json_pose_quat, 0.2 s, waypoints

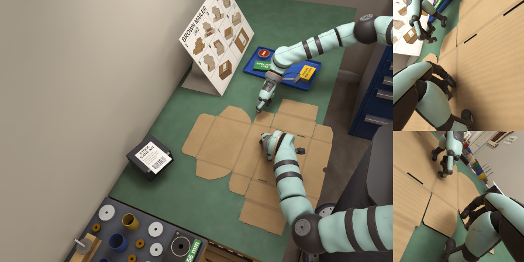R 532 -179 17, 7 22 -97, 28 93 23, 25, tips 13 13 91, 13 66 92, 5 36 62. L 470 -9 0, 10 10 -99, -56 83 3, 28, tips 13 -11 90, 13 -66 90, 5 -37 62. Base. Camera 328 591 996, 34 -49 -81, -90 -41 -13
{"right": {"position": [0.532, -0.179, 0.017], "rotation": [0.018, 0.144, 0.983, 0.112], "gripper": 0.025, "thumb": [0.013, 0.013, 0.091], "index": [0.013, 0.066, 0.092], "middle": [0.005, 0.036, 0.062]}, "left": {"position": [0.470, -0.009, 0.000], "rotation": [0.064, -0.293, 0.953, 0.033], "gripper": 0.028, "thumb": [0.013, -0.011, 0.090], "index": [0.013, -0.066, 0.090], "middle": [0.005, -0.037, 0.062]}, "base": [0.000, 0.000, 0.000]}

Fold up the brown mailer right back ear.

{"right": {"position": [0.523, -0.179, 0.015], "rotation": [0.017, 0.139, 0.984, 0.112], "gripper": 0.019, "thumb": [0.014, 0.017, 0.091], "index": [0.014, 0.061, 0.092], "middle": [0.006, 0.036, 0.063]}, "left": {"position": [0.468, -0.008, -0.009], "rotation": [0.061, -0.291, 0.954, 0.043], "gripper": 0.030, "thumb": [0.012, -0.011, 0.091], "index": [0.012, -0.070, 0.094]}}
